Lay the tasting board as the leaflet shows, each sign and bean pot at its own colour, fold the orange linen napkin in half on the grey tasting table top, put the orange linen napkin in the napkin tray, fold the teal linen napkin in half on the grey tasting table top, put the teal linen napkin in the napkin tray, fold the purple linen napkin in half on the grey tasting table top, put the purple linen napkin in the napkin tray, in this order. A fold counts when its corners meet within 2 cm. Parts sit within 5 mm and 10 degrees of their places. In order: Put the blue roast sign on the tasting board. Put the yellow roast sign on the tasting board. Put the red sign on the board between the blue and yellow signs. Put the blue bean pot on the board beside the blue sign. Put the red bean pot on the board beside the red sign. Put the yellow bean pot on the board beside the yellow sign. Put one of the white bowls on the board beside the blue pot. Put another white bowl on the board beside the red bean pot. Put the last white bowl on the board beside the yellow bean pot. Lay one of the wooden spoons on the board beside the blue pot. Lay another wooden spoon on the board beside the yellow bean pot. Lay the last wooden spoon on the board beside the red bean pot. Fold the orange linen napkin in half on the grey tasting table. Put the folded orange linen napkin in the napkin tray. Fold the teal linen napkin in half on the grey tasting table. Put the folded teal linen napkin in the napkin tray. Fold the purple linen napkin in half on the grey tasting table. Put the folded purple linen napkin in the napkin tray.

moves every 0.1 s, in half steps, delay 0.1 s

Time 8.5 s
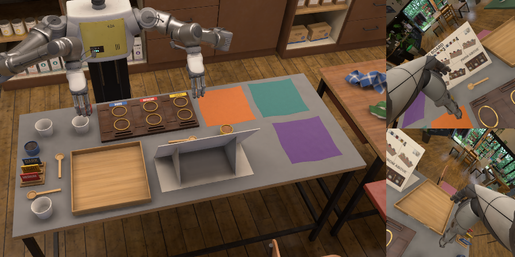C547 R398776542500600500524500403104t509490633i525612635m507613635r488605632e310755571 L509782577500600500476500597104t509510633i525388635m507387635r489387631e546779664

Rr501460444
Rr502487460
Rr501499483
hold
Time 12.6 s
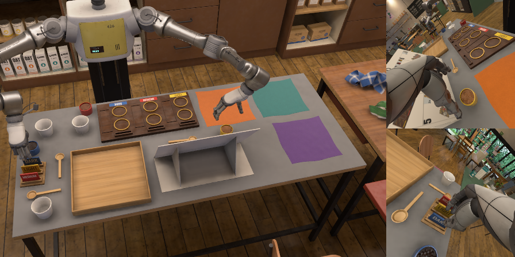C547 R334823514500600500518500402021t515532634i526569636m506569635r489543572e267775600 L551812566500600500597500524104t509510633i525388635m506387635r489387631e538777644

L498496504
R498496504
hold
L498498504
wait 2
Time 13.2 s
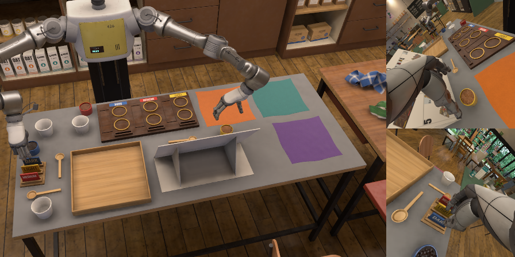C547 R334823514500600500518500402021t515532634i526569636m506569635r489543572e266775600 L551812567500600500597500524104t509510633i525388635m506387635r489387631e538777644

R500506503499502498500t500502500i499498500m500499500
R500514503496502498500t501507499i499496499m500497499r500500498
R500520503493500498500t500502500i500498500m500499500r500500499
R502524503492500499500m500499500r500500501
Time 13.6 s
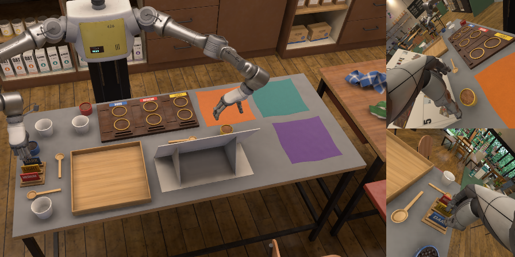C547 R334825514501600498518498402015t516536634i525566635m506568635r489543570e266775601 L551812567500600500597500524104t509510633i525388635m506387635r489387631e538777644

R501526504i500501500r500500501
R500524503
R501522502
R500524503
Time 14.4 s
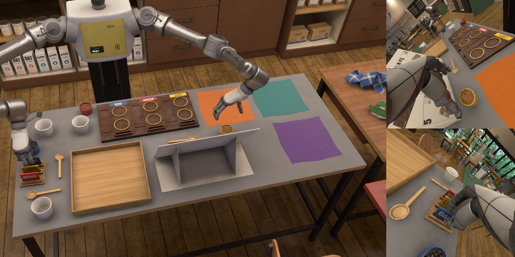C547 R334835514501600496517495402017t516534635i525567635m506567635r489543571e266780602 L551811567500600500597500524104t509510633i525388635m506387635r489387631e538777644

hold
R498498501
Rt500503500i500498500m500499500
Rt501506500i500495500m500496500
Ri500495500m500496500
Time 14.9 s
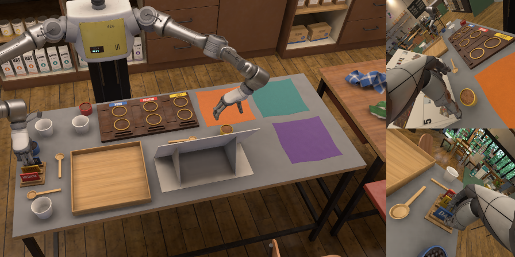C547 R334835514501600495518495402016t516535635i525567635m506567635r489543571e266780602 L551812567500600500597500524104t509510633i525388635m506387635r489387631e538777644

Rt501505500i500495500m500495500
Rt501505500i500495500m500495500
Rt501505500i500494500m500495500
Rt500501500i500498500m501500500
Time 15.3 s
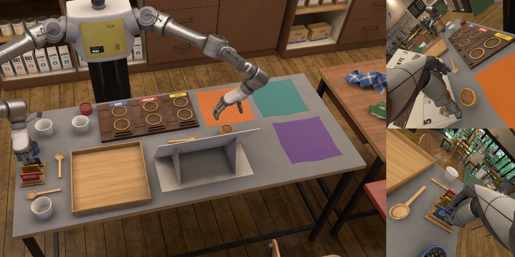C547 R334835514501600495517495402005t517541635i525561636m506562635r489543571e266780602 L551811567500600500597500524104t509510633i525388635m506387635r489387631e538777644

Rt501507497i499497498m500498498r500500499
Rt501513495i499495497m500496497r500500497
Rt502516494i498493497m499494497r500500497
Rt501515495r500500497
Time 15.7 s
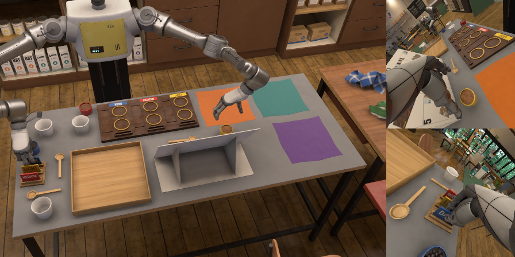C547 R334835514501600495517495402002t517542634i526560636m507560635r489543570e266780602 L551812567500600500597500524104t509510633i525388635m506387635r489387631e538777644

Rt501514495i498492497r500500497
Rt501514495r500500497
Rt501513495r500500497
Rt501514495r500501497
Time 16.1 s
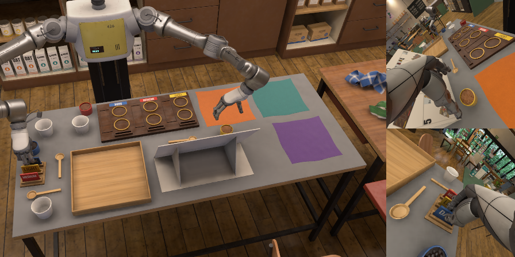C547 R334835514501600495518495402001t517543634i525560636m506560635r489544566e266780602 L551811567500600500597500524104t509510633i525388635m506387635r489387631e538777644

Rt501514495r500501497
R500490503t501514495r500501497
R500482503t501514495r500501498
R501474502t501514495
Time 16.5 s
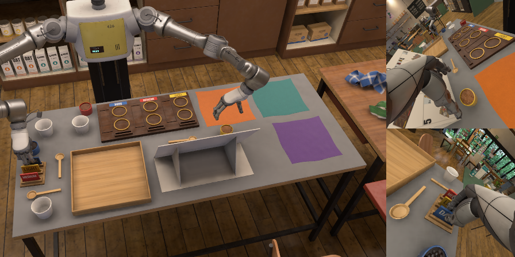C547 R334834514501600495517495402001t517543634i525560635m506560635r489545562e265780602 L551812567500600500597500524104t509510633i525388635m506387635r489387631e538777644

R501470502t501514495r500502499
R500462503t501514495
R500456503t501514495
R505444504t501513495
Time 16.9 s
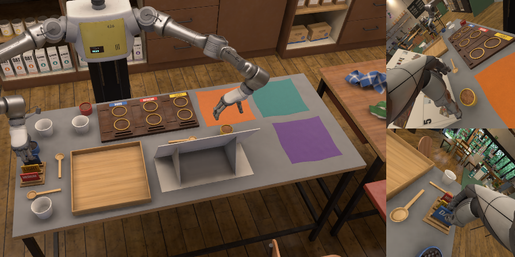C547 R334829514501600495517495402001t517543634i525560635m506560635r489546560e265777602 L551812567500600500597500524104t509510633i525388635m506387635r489387631e538777644

R517438510t501513495
R541450522t501514495
R568468534500498500500t500514495
R587484543t500514495
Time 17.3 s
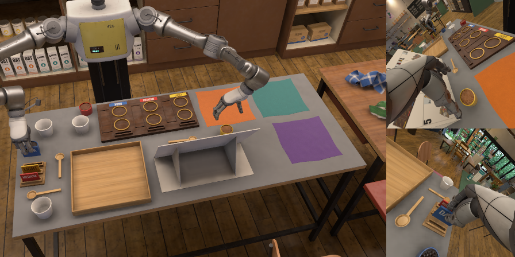C547 R338817516501600495517495402001t517543634i525560635m506560635r489547560e266773600 L551811567500600500597500524104t509510633i525388635m506387635r489387631e538777644

R593494545t500514495
R593498545500498500500t500514495
R592498546t500514495
R592498546t500514495
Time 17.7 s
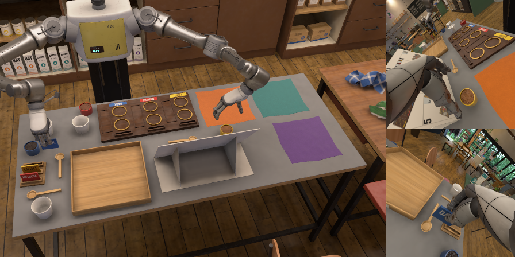C547 R355815524501600495518495402001t517543634i525560635m506560635r489547560e274774592 L551812567500600500597500524104t509510633i525388635m506387635r489387631e538777644

R592498546500498500500t500514495
R592498546t500513495
R592498546t500513495e576524451
R592498546500498500500t500514495
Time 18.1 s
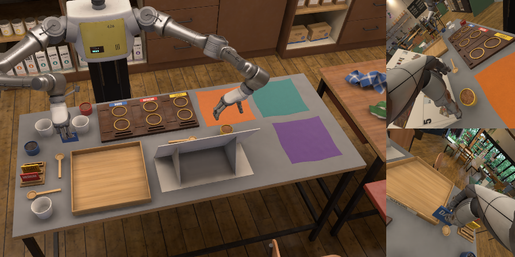C547 R377815535501600495520495402001t517542634i525560635m506560635r489547560e286777583 L551812567500600500597500524104t509510633i525388635m506387635r489387631e538777644

R593498548500496500500t500514495m500495498
R592498546t500514495
R592498546t500514495
R592498546500498500500t500513495
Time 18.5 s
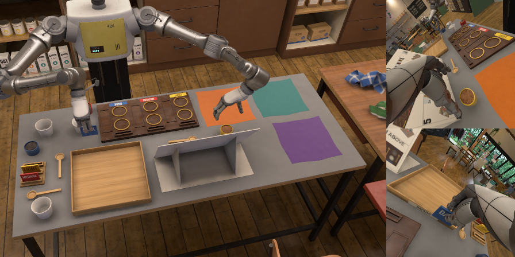C547 R397815545501600495521495402001t517542634i525560635m506560635r489547560e304780574 L551812567500600500597500524104t509510633i525388635m506387635r489387631e538777644

R592498546t500513495e601510472
R589500546502498499500t500513495e598494477
R584502542t500514496e591480482
R569512536500498500500t500514496e576480488
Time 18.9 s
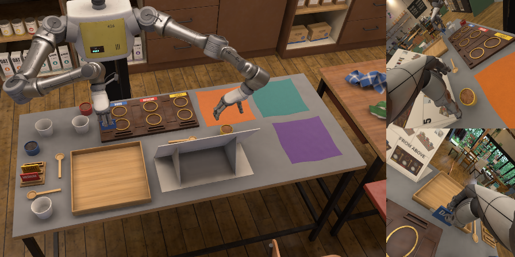C547 R414816553501600495522495403001t517542634i525560635m506560635r489547560e325780568 L551812567500600500597500524104t509510633i525388635m506387635r489387631e538777645

R551526529t500514495e554482492
R528538517t500514495e528496497
R508540507t499513495e508516501
R497534502t499513495
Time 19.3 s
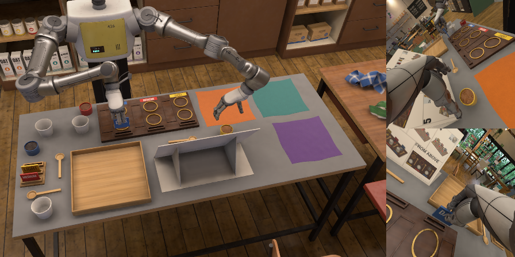C547 R428821560501600495523495403001t517543634i525560635m507560635r489547560e337776566 L551812567500600500597500524104t509510633i525388635m506387635r489387631e538777644

R497522502t499513495
R500510503t499513495
Rt499513495
Rt499513495
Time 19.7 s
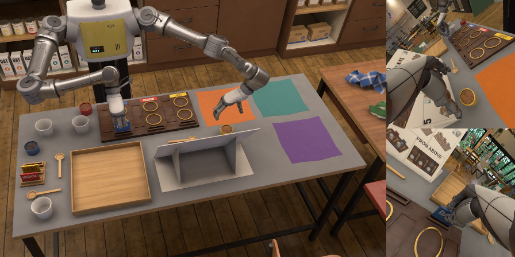C547 R428826561501600495523495403001t517542634i525560635m507560635r489547560e337779566 L551812567500600500597500524104t509510633i525388635m506387635r489387631e538777645

Rt499513495
Rt499513495
Rt499513495
R496498501t499513496
Rt499513496
Rt499514496
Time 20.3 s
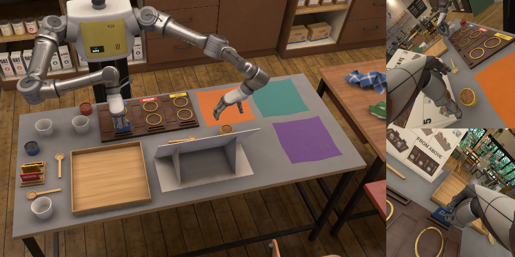C547 R428826561501600495523495403001t517542634i525560635m506560635r489547560e337779566 L551812567500600500597500524104t509510633i525388635m506387635r489387631e538776645

Rt499514495
Rt499514495
Rt499513495
R496500501t499513495
R496504501499498498500t499513495
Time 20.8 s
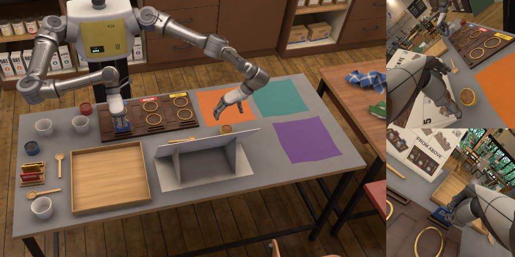C547 R428826561501600495523495403001t517542634i525560635m507560635r489547560e337779566 L551812567500600500597500524104t509510633i525388635m506387635r489387631e538776645

R497508500t499513495
R497508500t499513495
R497508500t499513495
R498510501t499513495
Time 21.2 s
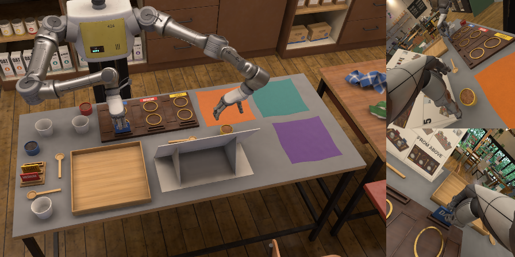C547 R428828560502600495524495403001t517542634i525560635m506560635r489547560e336780567 L551812567500600500597500524104t509510633i525388635m506387635r489387631e538776645

R498510501t499513496
R497510502t499513496
R497510502t499513496
R497510502t499514495
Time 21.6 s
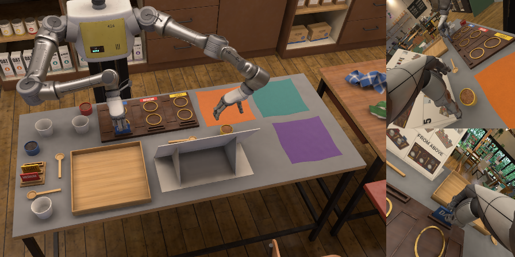C547 R428831560502600495524495403001t517542634i525560635m506560635r489547560e336782567 L551812567500600500597500524104t509510633i525388635m506387635r489387631e538776645

R498506501t499514495
R498502501t499513495
Rt498513495
Rt498513495
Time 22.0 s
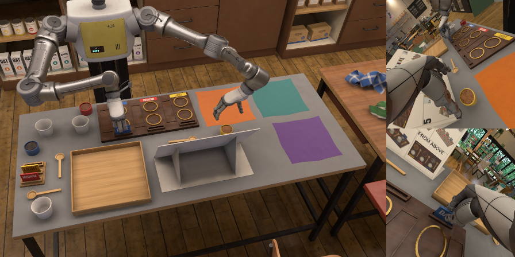C547 R428832560502600495524495403001t517542634i525560635m506560635r489547560e336782567 L551812567500600500597500524104t509510633i525388635m506387635r489387631e538776645

Rt498513495
Rt499507498i500496499m500497499
Rt500500501i500500501m500499500
Rt500499500i500501500m500501500
hold
Rt500500499i500501499m500501500
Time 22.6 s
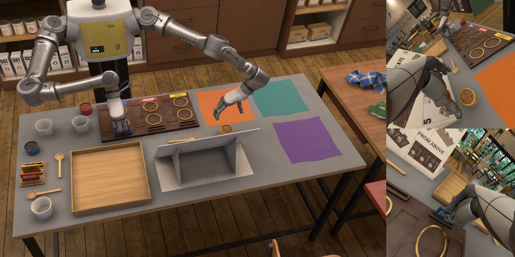C547 R428832560502600495524495403004t517540635i526561636m507561635r489547560e336782567 L551812567500600500597500524104t509510633i525388635m506387635r489387631e538776645

Rt500499500i500502500m500502500
Rt499495500i500505500m500505500
Rt499494500i500505500m500506500r500498505
Rm500503500
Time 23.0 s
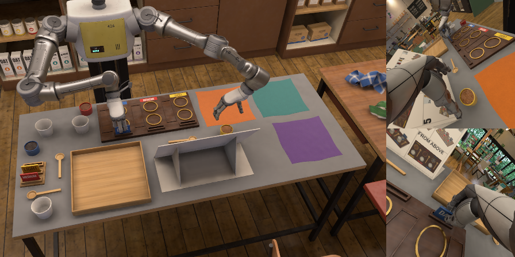C547 R428832560502600495524495403007t517540634i526563636m507563635r489547560e336783567 L551812567500600500597500524104t509510633i525388635m506387635r489387631e538776645

Rm500501500r500499506
Rr500499506
hold
Rr500499503
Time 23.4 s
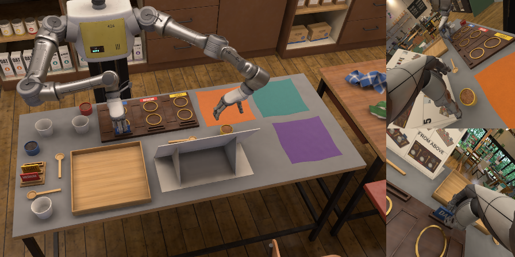C547 R428832560502600495524495403016t516534634i526567635m507567635r489545568e336783567 L551812567500600500597500524104t509510633i525388635m506387635r489387631e538776645

hold
hold
R497490502r500500501
R497480502
R498464501
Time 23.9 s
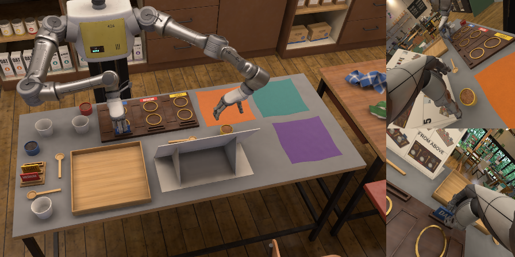C547 R428832560502600495524495403017t516534634i526567635m507567635r489544571e336782567 L551812567500600500597500524104t509510633i525388635m506387635r489387631e538777645

R496452501
R484442492
R467444482e467474499
R442462468e439484505
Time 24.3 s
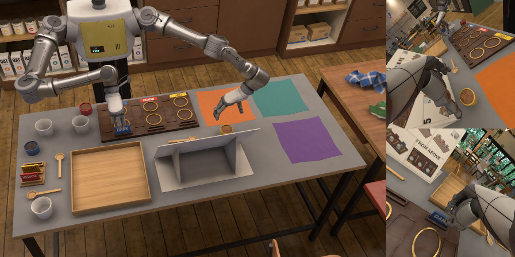C547 R427823559502600495524494403017t516534634i526567635m507567635r489544572e334776566 L551812567500600500597500524104t509510633i525388635m506387635r489387631e538776645

R421484457501502502500e418492511
R410494450e409496518
R409498448500502500500
R410498450
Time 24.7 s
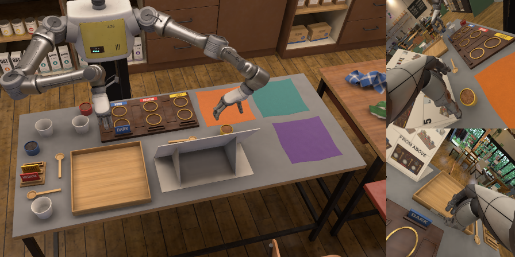C547 R412818551501600495523495403017t516534634i526567635m507567635r489544572e318774568 L551812567500600500597500524104t509510633i525388635m506387635r489387631e538777644

R409498451500502500500
R407496449
R407498449500502500500
R409496448
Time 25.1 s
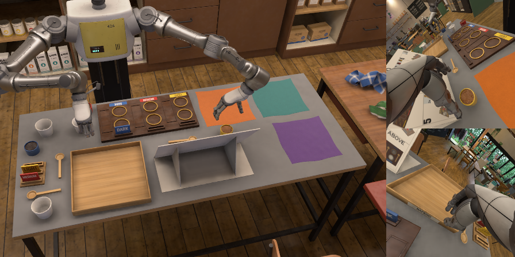C547 R396818541501600495522495403017t516534634i526567635m507567635r489544572e300772575 L551812567500600500597500524104t509510633i525388635m506387635r489387631e538777645

R409498448500502500500
R410498450500502500500
R410498450
R409496451500502500500
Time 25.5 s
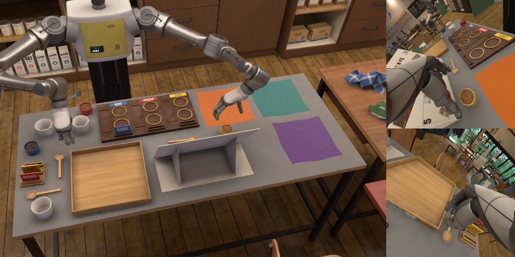C547 R375817528501600496521495402017t516534634i526567635m507567635r489544572e285769583 L551812567500600500597500524104t509510633i525388635m506387635r489387631e538777644

R410496450
R409498448497504500500
R409498448
R411500451
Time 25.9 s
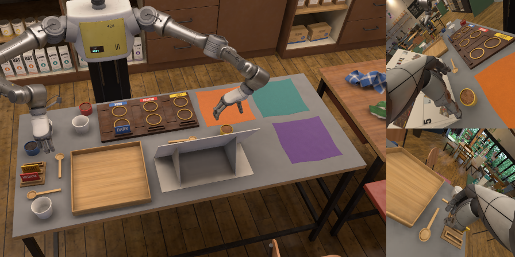C547 R356817516501600495520495402017t516534634i526567635m507567635r489544572e276767590 L551812567500600500597500524104t509510633i525388635m506387635r489387631e538777644

R417502455500502500500
R431516464
R447528472
R471538484
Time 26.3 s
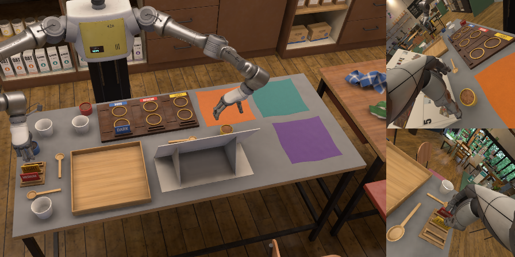C547 R339818506501600496519496402017t516534634i526567635m507567635r489544572e271767595 L551811567500600500597500524104t509510633i525388635m506387635r489387631e538777644

R490540497
R500534503
R500522503
R501510502
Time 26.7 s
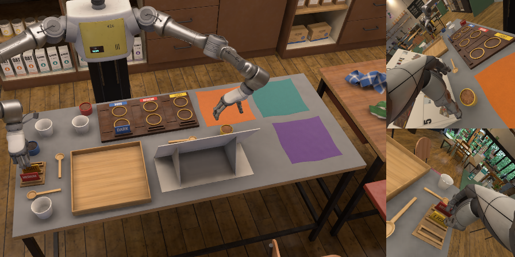C547 R335827504501600496518495402017t516534634i526567635m507567635r489544572e271771595 L551812566500600500597500524104t509510633i525388635m506387635r489387631e538777644

hold
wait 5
R501498502
hold
hold
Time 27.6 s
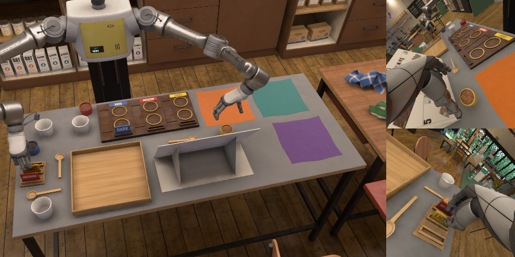C547 R336828504501600495518495402017t516534634i526567635m507567635r489544572e271771595 L551811567500600500597500524104t509510633i525388635m506387635r489387631e538777644

R500498503
hold
R500504503
R500512503
R500520503
R500522503
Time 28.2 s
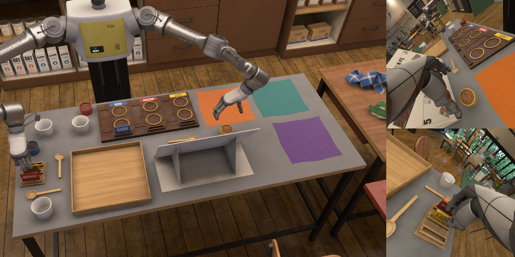C547 R336830504501600495518495402017t516534634i526567635m507567635r489544572e271772595 L551811567500600500597500524104t509510633i525388635m506387635r489387631e538777644

R498520501
R498516501
R500508503
hold
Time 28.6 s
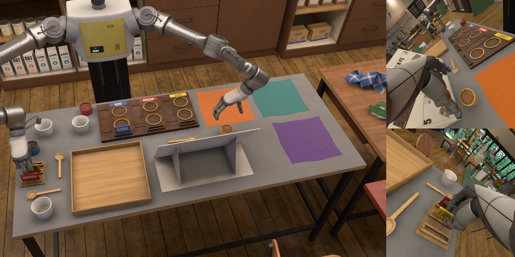C547 R336834504501600495518495402017t516534634i526567635m507567635r489544572e271774595 L551812567500600500597500524104t509510633i525388635m506387635r489387631e538777644

hold
hold
Rt501504500i500496500m500497500
Rt501505500i500495500m500495500
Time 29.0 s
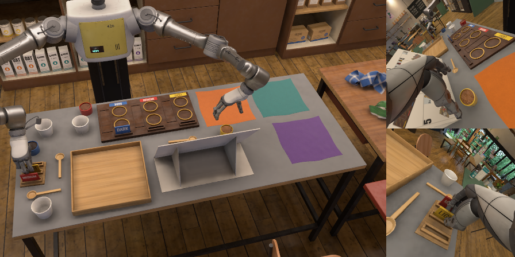C547 R336834504501600495518495402017t516534634i526567635m507567635r489544572e271774595 L551811567500600500597500524104t509510633i525388635m506387635r489387631e538777644

Rt501505500i500495500
Rt501504500i500494500m500495500
Rt501504500i500495500m500495500
Rt501504500i500494500m500495500
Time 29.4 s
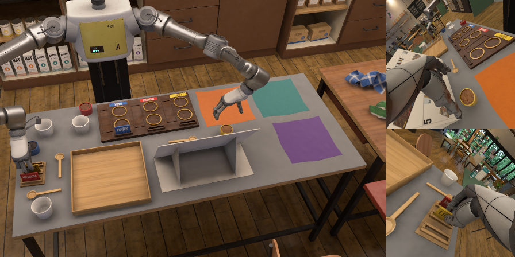C547 R336834504501600495518495402004t517540635i526560636m507561635r489544572e271774595 L551811567500600500597500524104t509510633i525388635m506387635r489387631e538777644

Rt500501499i499498499m500500499
Rt501507497i499496498m500498498r500500499
Rt501513495i498494497m500496497r500500497
Rt502516495i498493497m500494498
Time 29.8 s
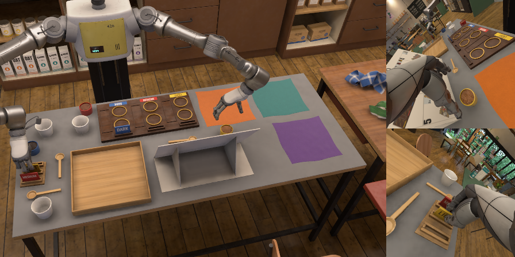C547 R336834504501600495518495402002t517540634i526559636m507559635r489544571e271774595 L551812567500600500597500524104t509510633i525388635m506387635r489387631e538777644

Rt501514495i498492497r500500497
Rt501514495r500500497
Rt501514495m499494497r500500497
Rt501513496r500500497
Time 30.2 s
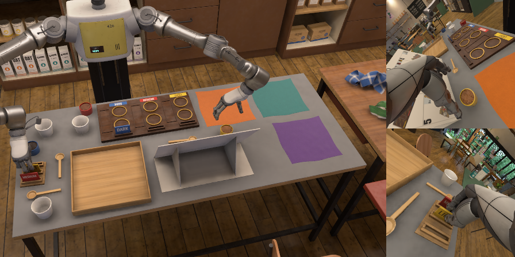C547 R336834504501600495518495402001t517541634i526559636m507559635r489544567e271774595 L551811567500600500597500524104t509510633i525388635m506387635r489387631e538777644

Rt501513496r500501497
R498494501t501514495r500501497
R498486501t501514495r500501497
R500478503t501514495
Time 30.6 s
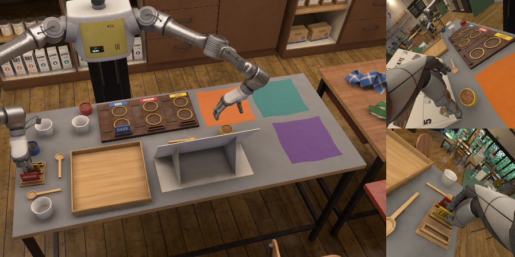C547 R336834504501600495518495402001t517541634i526558636m507559635r489545563e271774595 L551812567500600500597500524104t509510633i525388635m506387635r489387631e538777644

R500474503t501514495r500501498
R501466502t501514495
R501456502t501514495r500501499
R500446503t501514495
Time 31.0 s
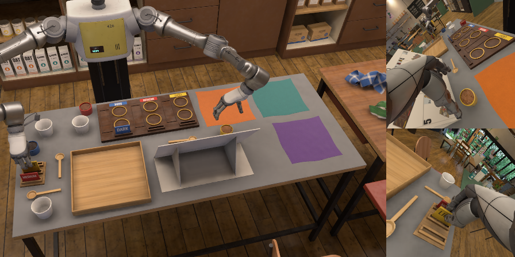C547 R336828504501600495518495402001t517541634i526559636m507559635r489546560e271772595 L551811567500600500597500524104t509510633i525388635m506387635r489387631e538777644

R502436503t501514495
R513436510t501514495
R534440522t501514495
R558456534t501514495
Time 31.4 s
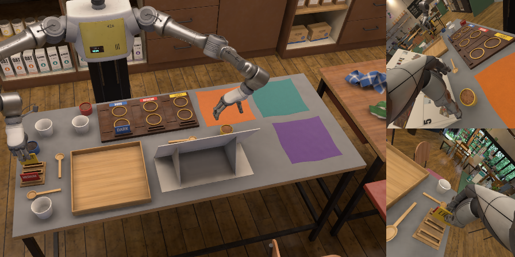C547 R338816505501600495518495402001t517541634i526559636m507559635r489546560e271767595 L551811567500600500597500524104t509510633i525388635m506387635r489387631e538777644

R576476546t501514495
R585492551t501514495
R587496553500498500500t501514495
R589496553t501514495
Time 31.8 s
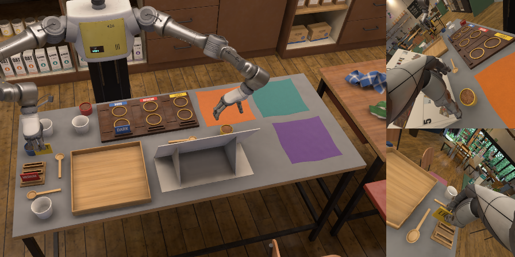C547 R354811515501600495518495402001t517541634i526559636m507559635r489546560e274764592 L551812567500600500597500524104t509510633i525388635m506387635r489387631e538777644

R588498554t501514495
R588498554t501514495
R588498554500498500500t501514495
R589496553t500513495
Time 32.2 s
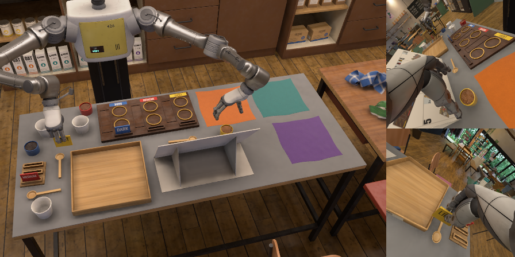C547 R370811525501600495519494402001t517541634i526559636m507559635r489546560e283765584 L551812567500600500597500524104t509510633i525388635m506387635r489387631e538777644

R589496553t500513495
R588498552500498500500t500513495
R588498552t500514495e578514457
R590498550t500514495e585514460
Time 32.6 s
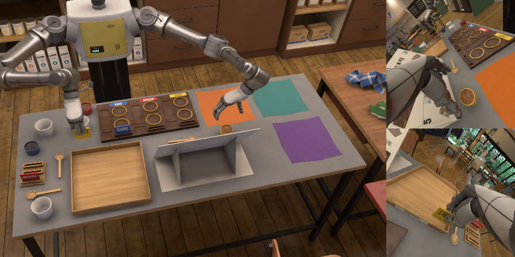C547 R392811537501600494520494402001t517541634i526558636m507559635r489546560e297766576 L551812567500600500597500524104t509510633i525388635m506387635r489387631e538777644

R590500548502498499500t500514495e588512464
R591500545t500514495e591508468
R589502546t500514495e598510475
R591500545t500514495
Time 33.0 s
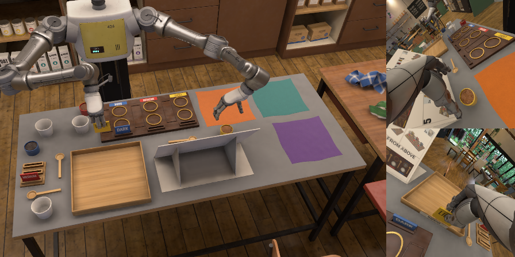C547 R411811547501600495521495402001t517541634i526558636m507559635r489546560e315768569 L551812567500600500597500524104t509510633i525388635m506387635r489387631e538777644

R592500544t500514495
R593500541t500513495
R591502539500498500500t500513495
R593502538t500513495e600504501
